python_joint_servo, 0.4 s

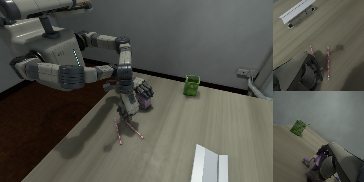R joints 94 1 -115 99 -155 86 -64, 504 79 56, 47 0 -88, 88 0 47, 63, tips 16 6 125, 21 76 125, 5 93 125, -12 89 122, -27 90 109. L joints 88 4 -92 67 89 -71 52, 462 -100 48, -48 -11 -87, -86 28 43, 0, tips 18 -36 107, 19 -52 109, 7 -45 63, -10 -43 56, -22 -42 51. Torso joints 431. Camera 733 -431 547, -37 68 -64, 90 44 -6
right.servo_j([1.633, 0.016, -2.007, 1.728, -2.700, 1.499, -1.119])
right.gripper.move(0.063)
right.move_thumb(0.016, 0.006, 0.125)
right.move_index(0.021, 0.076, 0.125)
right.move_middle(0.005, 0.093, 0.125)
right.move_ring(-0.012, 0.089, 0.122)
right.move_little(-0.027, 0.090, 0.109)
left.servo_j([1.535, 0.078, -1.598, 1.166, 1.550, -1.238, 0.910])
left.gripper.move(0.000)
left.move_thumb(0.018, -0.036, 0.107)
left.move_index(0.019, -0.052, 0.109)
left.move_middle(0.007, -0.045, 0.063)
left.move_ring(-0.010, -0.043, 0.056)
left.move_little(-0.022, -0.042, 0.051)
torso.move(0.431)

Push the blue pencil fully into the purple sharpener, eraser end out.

right.servo_j([1.633, 0.026, -2.013, 1.737, -2.704, 1.505, -1.114])
right.gripper.move(0.048)
right.move_thumb(0.010, 0.023, 0.124)
right.move_middle(0.005, 0.083, 0.124)
right.move_ring(-0.012, 0.086, 0.122)
right.move_little(-0.028, 0.087, 0.110)
left.servo_j([1.533, 0.116, -1.594, 1.185, 1.548, -1.243, 0.891])
left.gripper.move(0.001)
left.move_thumb(0.022, -0.060, 0.089)
left.move_index(0.025, -0.029, 0.087)
left.move_little(-0.021, -0.042, 0.052)
